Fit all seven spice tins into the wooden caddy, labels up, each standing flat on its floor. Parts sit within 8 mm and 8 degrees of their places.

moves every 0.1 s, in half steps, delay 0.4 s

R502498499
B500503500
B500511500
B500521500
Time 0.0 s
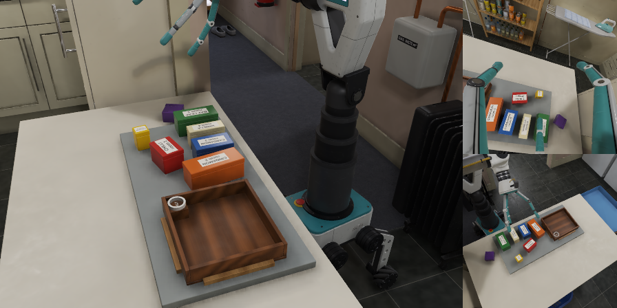C534 R460576493428567483487511598175t500404700i583548700m417548700e476519586

B500532500
B499542500
R509498490 B499550500
B499556501
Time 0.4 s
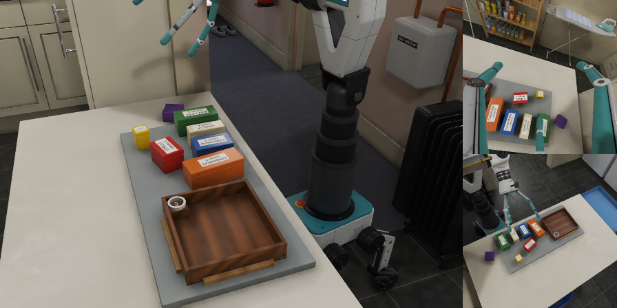C534 R460576491428567482487512598175t500404700i583548700m417548700e476519584

B499561501
B499565500
B499567500
B499567500
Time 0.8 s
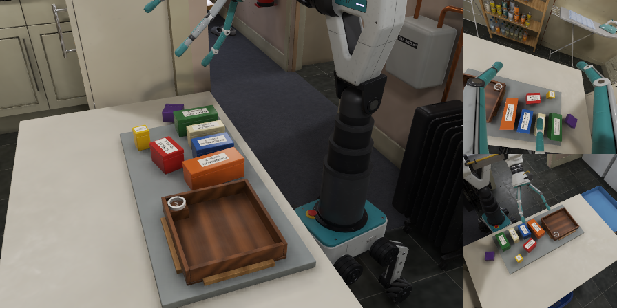C534 R471576473428567483487511598175t500404700i583548700m417548700e486519567

B500565501
B500562501
B499557500
B499551500
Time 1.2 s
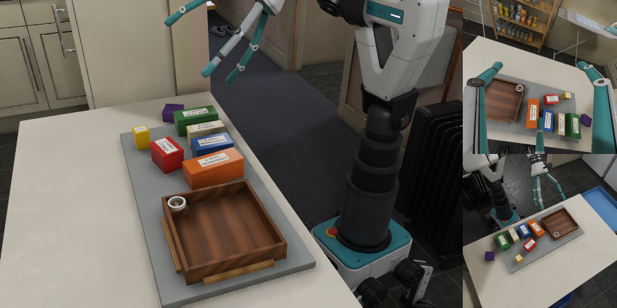C534 R485576448428567483487511598175t500404700i583548700m417548700e499519543

B499543501
B500534501
B500524500
B500513500
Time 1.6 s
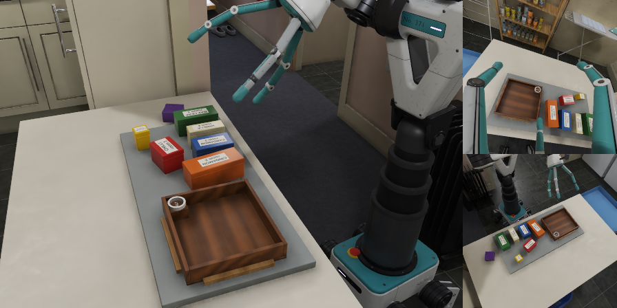C534 R498576425428567483487511598175t500404700i583548700m417548700e512519521

hold
hold
hold
hold
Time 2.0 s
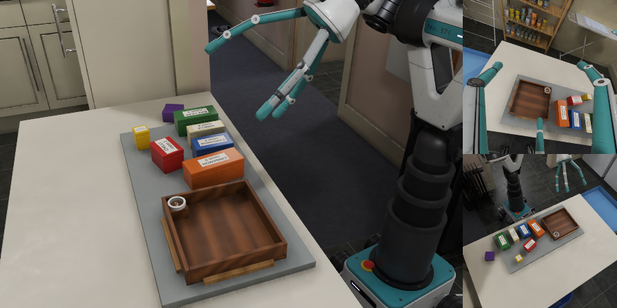C534 R505576413428567483486511598175t500404700i583548700m417548700e519519508

hold
R499504512499498496500t500502500i498499500m502499500 B500500500
R493512533497494487500t500508500i493496500m507496500
R481524561496490478500t500512500i490494500m510494500
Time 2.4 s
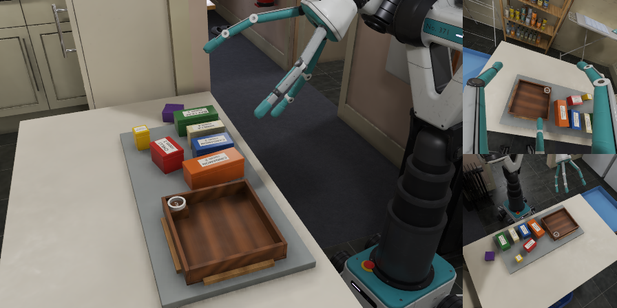C534 R504576414428567482486511598175t500404700i583548700m417548700e520519508

R473534582493486471500t500511500i490494500m510495500
R470540595491484466500t500511500i491495500m509495500
R467544603490482462500t500511500i490495500m510495500
R466546607490480462500t500511500i491495500m509494500
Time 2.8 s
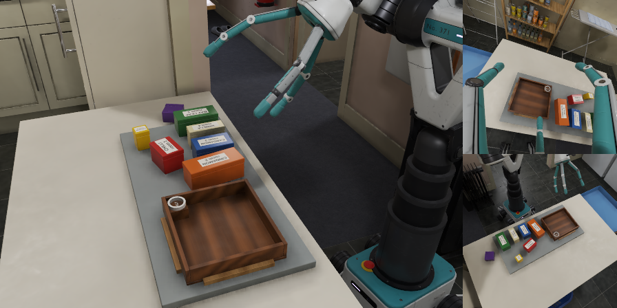C534 R504578417432570480485513598168t500409700i578545700m422545700e518520511

R464548608490480462500t500504501i494497501m506497501e490602673
R464548606488480461500t500516501i480488501m520488501e510598669
R466548607488480461500t500500499i500499500m501500500
R466550607485478463500t500513500i485491500m515491500
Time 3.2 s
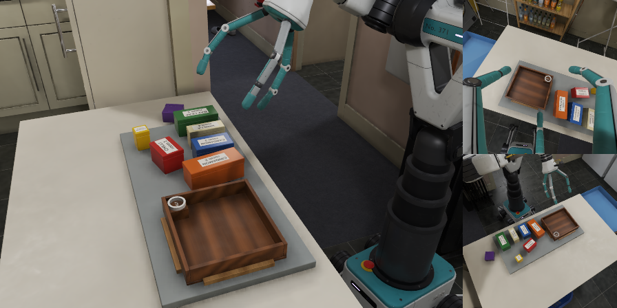C534 R499586433450581470479522595138t500425700i565538700m435538700e509531535

R464550606485478465500t500493499i509505499m491505499
R463552606483480464500i506504499
R464550606483480464500m489506499
R466550601482480466500
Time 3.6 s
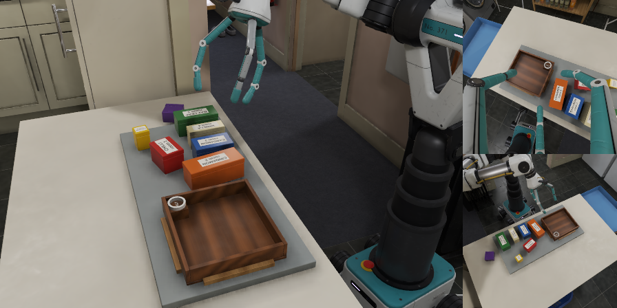C534 R494595452474588459474534590115t500434700i554531701m446531701e509548565

R468546593483482470500
R472540579486484475500
R478532564487488478500
R485522546492492485500
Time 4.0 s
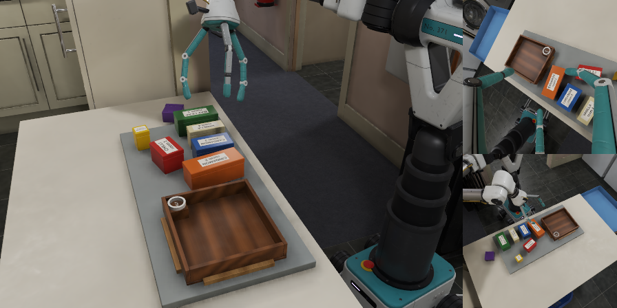C534 R489603468496586450472547584126t500430700i560534700m441534700e518564586

R492514531494494490500
R498506516497496495500
hold
R504500501
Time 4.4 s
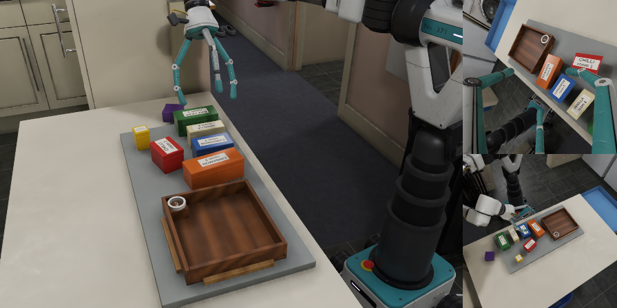C534 R485611484517580442473560575128t500430700i560535700m439535700e524571595

hold
hold
hold
hold
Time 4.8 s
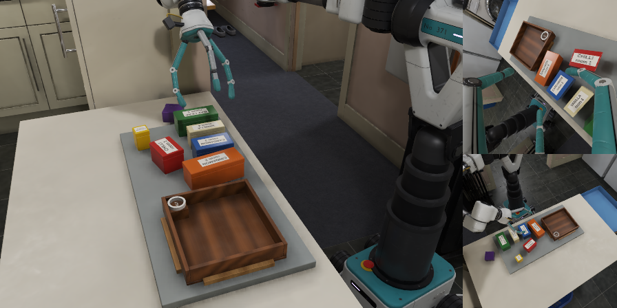C534 R484613487521578441474563573128t500430700i561535700m439535700e526573597

R505496497
hold
R505496497
hold
R504496499
hold
R504500499
R503516497
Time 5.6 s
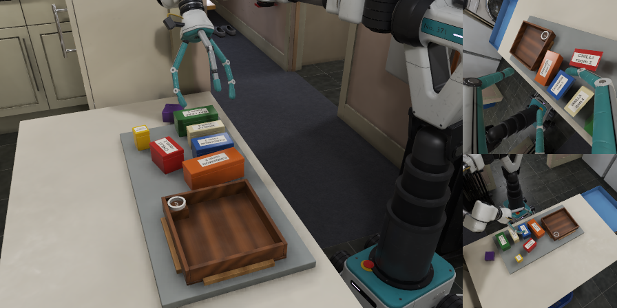C534 R484613487521578441474563573128t500430700i561535700m439535700e526573597

R504538495
R505568491e505506505
R507588489500502500500e503512503
R507594489
R507588489500502500500
R509574484
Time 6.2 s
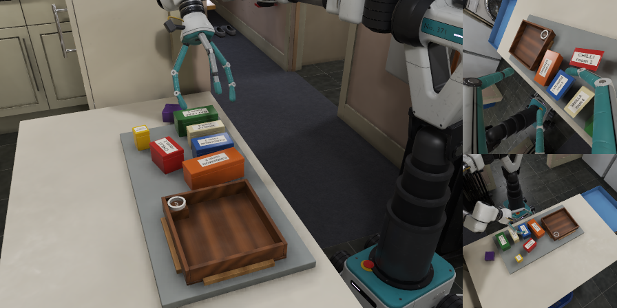C534 R485615486521578441473563573128t500430700i561535700m439535700e526573597

R510558480
R510540478
R510526480
R508512488
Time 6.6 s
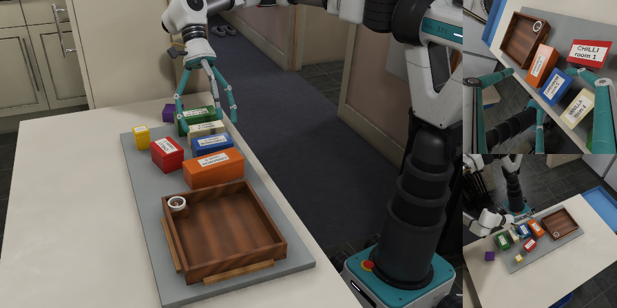C534 R485631484521578441474563573128t500430700i560535700m439535700e526576597

hold
hold
hold
R502498501t500503500i498499500m502499500
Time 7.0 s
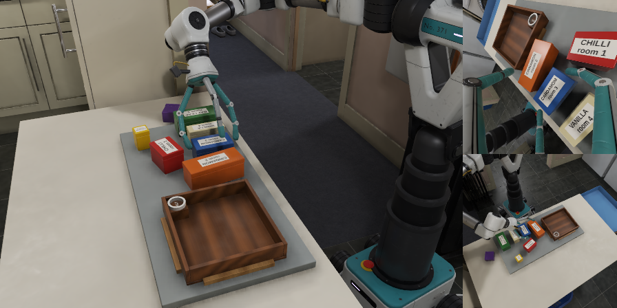C534 R486640481521578441474563573128t500430700i560535700m439535700e525578595

R502500501t500508500i493496500m507496500
Rt500512500i490494500m510495500
R501500502t500512500i490494500m510494500
Rt500502500i498499500m502499500
R501500502t500502500i493497500m507496500
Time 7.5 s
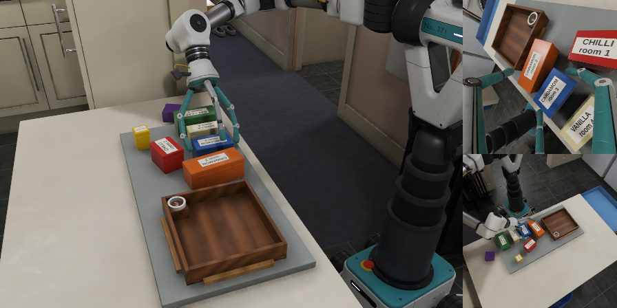C534 R487641480521578441474563573125t500431700i560535700m440535700e525578595

Rt500504500i490495500m510495500
Rm511495500
R502498501t500507500i487494500m513494500
Rm513495500
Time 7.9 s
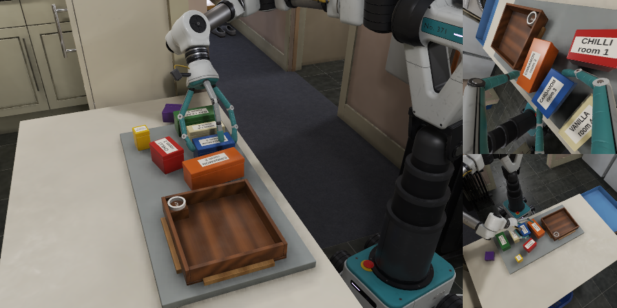C534 R486641481521578441474563573109t500442700i554530700m446530700e525578595

Ri487496500
Rt500496500i494501500m506501500
Rt500495500i493501500m507501500
Ri491501500m509501500
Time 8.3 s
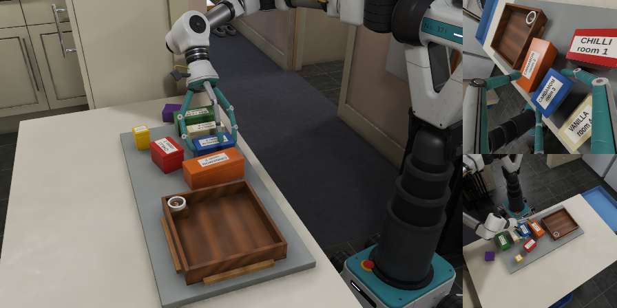C534 R486642481521578441474563573101t500449700i553527700m447527700e525578596

Ri490500500m510500500
Ri489500499m511500499
Ri488499499m512499499
R504494499i487499499m513499499
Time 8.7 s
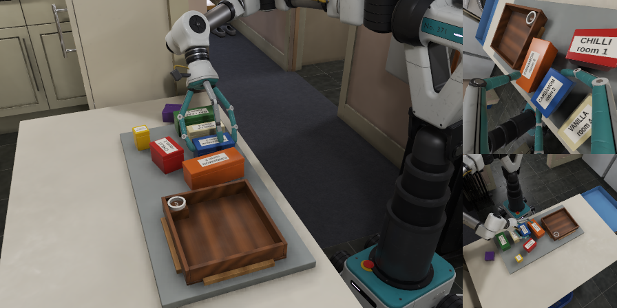C534 R486642481521578441474563573104t500446700i553528700m447528700e525578596

R504476499i486498500m514498500
R504452499i484498500m515498500
R503418497500502500500i483497500m516497500
R503400490500508500500i482496500m517497500
R500412469500520500500i482496500m519496500
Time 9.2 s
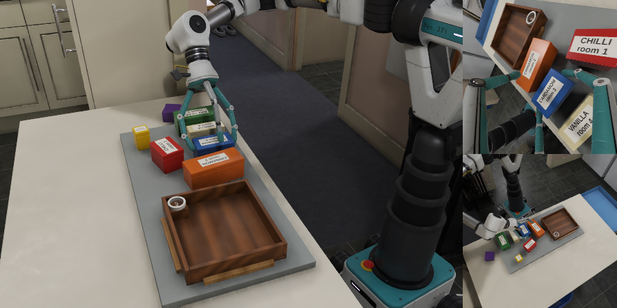C534 R486642481521578441474563573104t500446700i553529699m447529699e525578596

R502442447500534500500i481495500m520496500e492480492
R503470430500542500500i480495499m521495499
R502486426500548500500i478494499m522495499
R502494426500548500500m523495499
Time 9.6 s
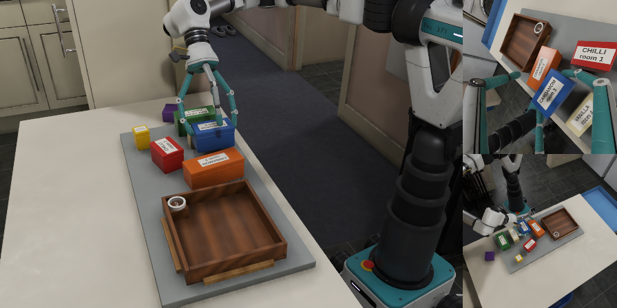C534 R486628480519578440477563574104t500446700i552530699m447530699e525576596

R502496426498548499500i476494499m524495499
R500496423498548499500i475494499m525494499
R502496424500548500500i474493498m525494498
R502496424500548500500i473493498m526494498
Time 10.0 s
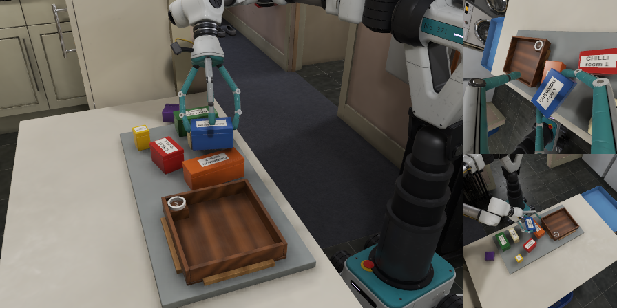C534 R485623469503578437496563578104t500446700i553529699m447529699e523573594

R500496423499548502500i472493498m527494498
R501496421499550502500i471493498m528493498
R501496421500550500500m529493498e455462409
R501496421500550500500i470493498m530493498
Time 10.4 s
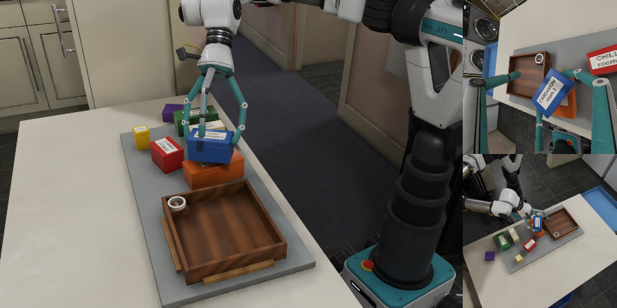C534 R483623456486578439519563576103t500446700i553529699m448529699e518570587

R500494423500548500500i469493497m531493497
R501496421499548502500i468493497m532493497
R501496421500550500500i467492497m533492497
R499496419499550502500i466492497m534492497
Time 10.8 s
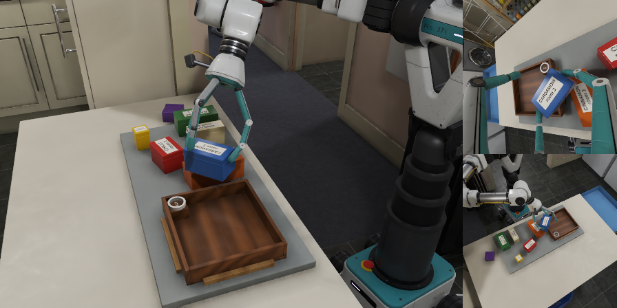C534 R482623442468578445540563567103t500446700i552528699m448528699e509565573

R499496421499550502500i465492496m535492496
R499496421499548502500i464492496m536492496e494478364
R499498421500546500500i463492496m537492496
R497502420500540500500i462492496
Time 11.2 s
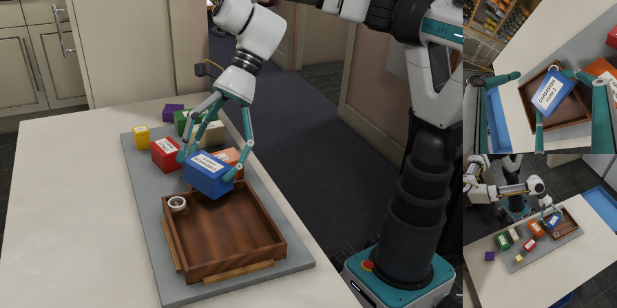C534 R480623430454578457557563552103t500446700i552528699m448528699e503559551

R498512418500532500500m538491495
R497520422499522502500i461492495m539491495
R496524431499512502500i460492495m540491495
R498524446i459491495m541491495
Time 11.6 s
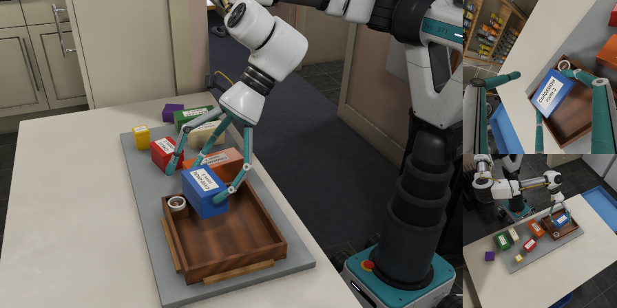C534 R479623418444577470569563536103t500446700i552528699m448528699e501556526

R500516463i458491495m542491494
R501508480i457491494
Ri456491494m543491494
R502498499500500500500m544491494
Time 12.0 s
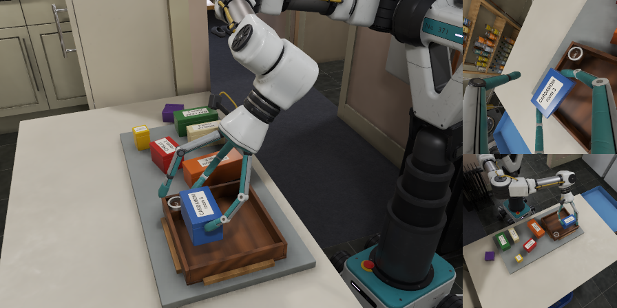C534 R477627404440578480574563525103t500446700i552528699m448528699e504557507

R502498499i455491494
Ri454491494m545491494
Rm546491494
Ri453491494
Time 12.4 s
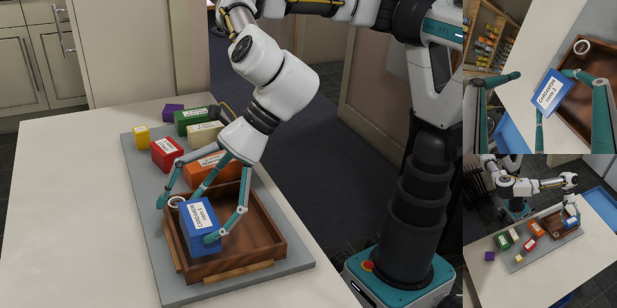C534 R477629400440577479573563524103t500446700i552528699m448528699e505559502

Ri453491493m547490493
Rm547491493
Ri453492493
hold
Ri452492493m548491493
R499498498501500498500m548492493
R495498495503500497500i452493493
R495502495
R499506498
R502514499m548492493
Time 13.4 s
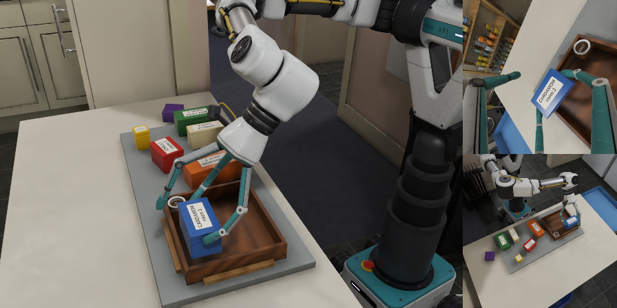C534 R477629400440577479574563524103t500446700i552528699m448528699e505559502

R502520501i451493493
R503526497i451494493m549493493
R502530494
R502530494
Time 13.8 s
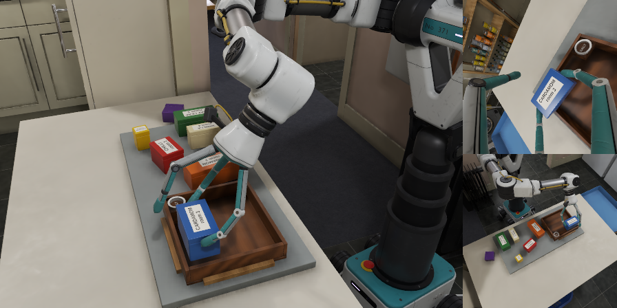C534 R476631399441579480574562525103t500446700i552528699m448529699e505560501

R501528496m549493493
R501522498
R502514499
R502508499m549494493
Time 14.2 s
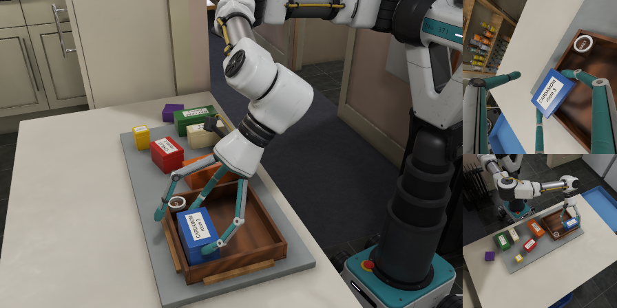C534 R476636399441579481574562525103t500446700i552529700m448529699e505562500

hold
hold
Ri451493493m550494493
hold
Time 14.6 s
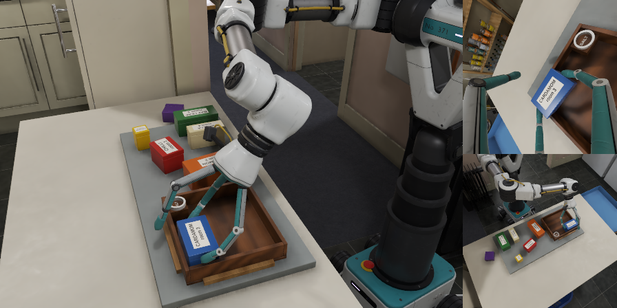C534 R475640399441579480574562525103t500446700i552530700m448529699e505565499

hold
R502496501t500492500i457498495m543498495
R501496498t500486500i463501497m538501497
R499494498t500486500i466503498m535503498
Ri467502499m534503499
Ri469501499m532502499
Ri470500499m530500499
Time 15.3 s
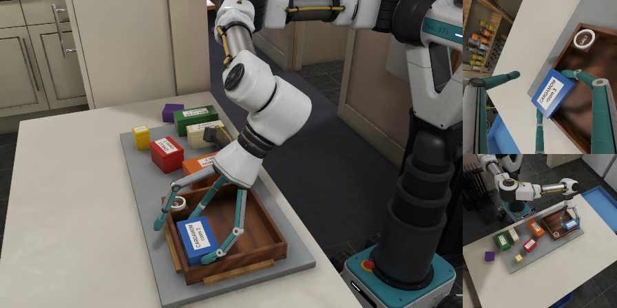C534 R475640399441579480574562525107t500441700i552530700m448530700e505565499

R502500501i472500499m529500499
Ri474500499m527500499
Ri475499499m525500499
Ri477499499m524499499
Ri479499499m522499499
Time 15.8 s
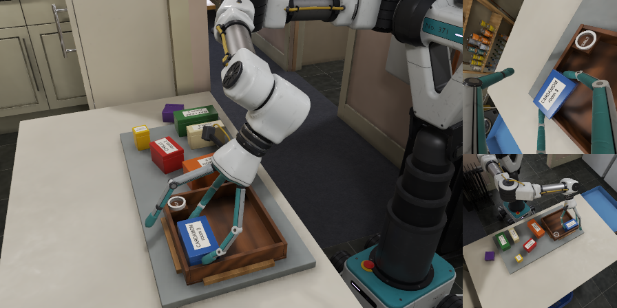C534 R475639398441579480574562525118t500430700i552535701m448535701e505565499

Ri480499499m521499499
Ri482499500m519499500
Ri484499500m518499500
Ri485499500m516499500
Rt500499500i488499500m514500500
Rt500496500i492501500m509501500
Ri494502500m507502500
Ri496502500m505502500
Ri499502500m503502500
Ri501502500m501502500
Ri502502500m499502500
Ri504502500m497502500
Ri505501500m495502500
R502498499i507500500m493502500
Ri506499499m492503499
Rm493503499
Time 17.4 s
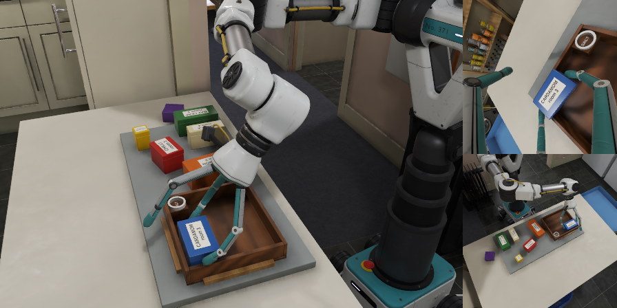C534 R475639398441579480575562525124t500426700i555537700m446536700e505565499

Ri502500499m496500499
Rm498498500
hold
hold
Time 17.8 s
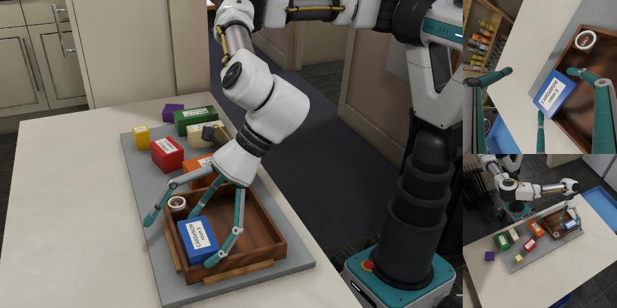C534 R475639398442579480575562525134t500426700i563537700m439539700e505565499

R504476501t500505500i495497500m505497500
R502456507t500511500i490494500m509495500
R503440536t500511500i489493500m510494500e491468539
R504442569501500498500t500511500i489493500m510494500e485466569
R505452603t500512500i489493500m510494500e481470600
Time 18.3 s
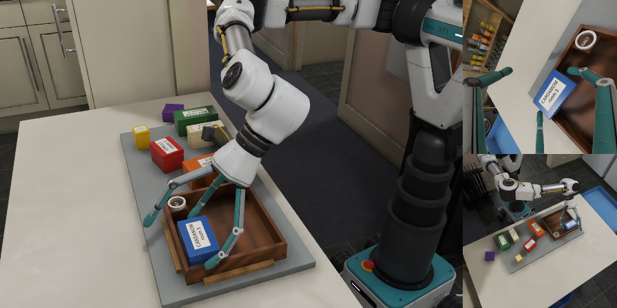C534 R475639398441579480574562525135t500426700i564537699m436537700e505565499

R503464623501500496500t500512500i489494500m510494500e482478617
R507476635t500510500i495497500m510495500e487482631
R504478636503500497500t500505500i496498500m504498500
R506478636503500497500t500501500
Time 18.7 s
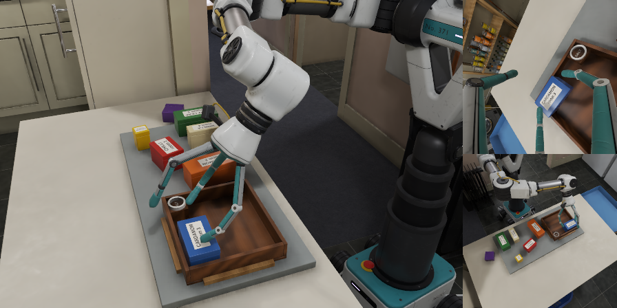C534 R475630406442579480575562525106t500440700i550529699m448530700e503560505

R507478635504500495500t500507499i489494499m509495499
R507478635t500501500i499499500m502499500
R505480634503500497500
R504482636503500497500
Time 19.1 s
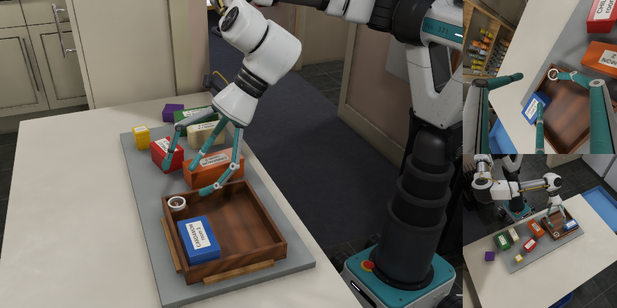C534 R475626426443580480575561526085t500452700i543525699m458525700e501556527

R504486636503500497500e547510639
R506488636504500495500e557514640
R506490636e568522639
R506490636503500497500e577530635
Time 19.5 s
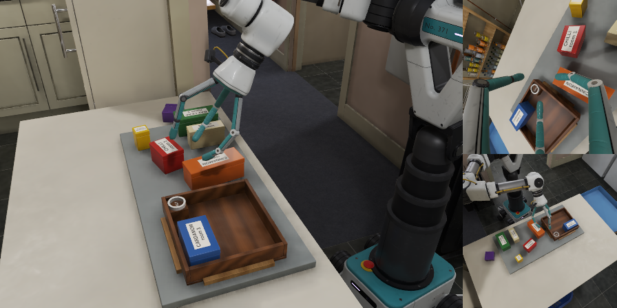C534 R475623450445581481576559526078t500454700i539522699m461523699e503556552

R506492636503500497500
R506494636503500497500
R507494635503500497500
R505494632503500497500
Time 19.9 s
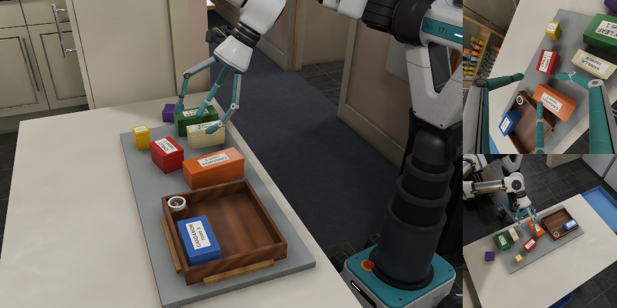C534 R476621478447583482578557527081t500453700i541523699m460523700e512559577

R505494624
R504494607503500497500
R503494588
R503496565
